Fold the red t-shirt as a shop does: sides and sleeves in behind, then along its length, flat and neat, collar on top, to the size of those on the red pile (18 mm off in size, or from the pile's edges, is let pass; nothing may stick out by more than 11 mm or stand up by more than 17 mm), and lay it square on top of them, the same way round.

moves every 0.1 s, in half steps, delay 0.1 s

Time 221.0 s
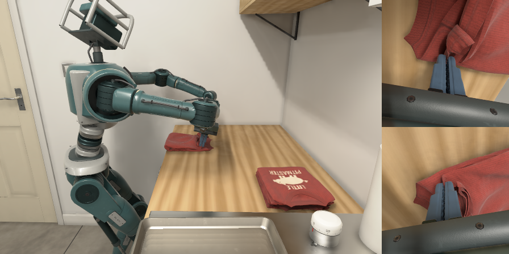C518 R514614534481596518402479506002e511549451 L514613576479598496402479505002e459537602

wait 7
R503500499500500500512 L502500501500500500512
L504500500
hold
R500498500
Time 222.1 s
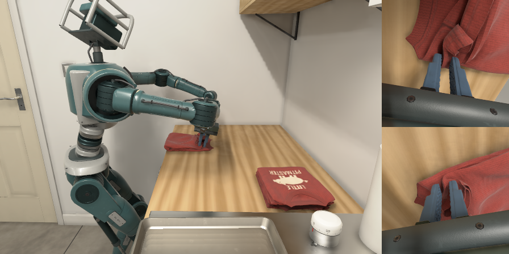C518 R514614534481596518402479506014e511549451 L515613576479598496402479505014e459537602

R500494500 L500496500
R500490500 L500492500
R500486500 L500484500
R500482500 L500480500
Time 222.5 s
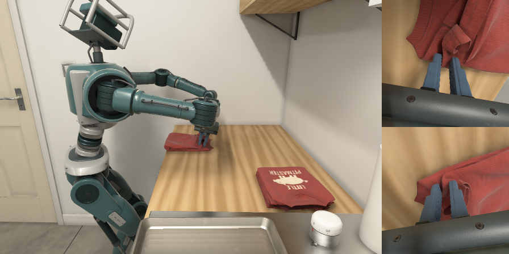C518 R514613534481596518402480506014e511548451 L515612576479598496402479505014e459537602

R500480500 L500478500
R500478500 L499480502
R500478500 L499480502
R500480500 L500480500
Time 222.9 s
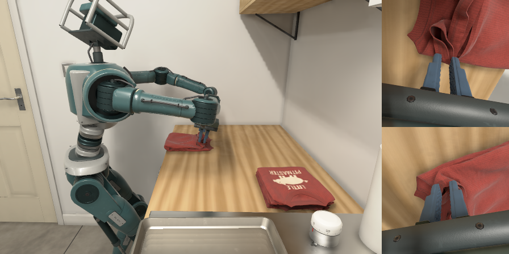C518 R514608534481596518402479506014e511547451 L515607576479598496402479505014e459535603

R500484500 L501484498
R500488500 L500488500
L500494500
hold
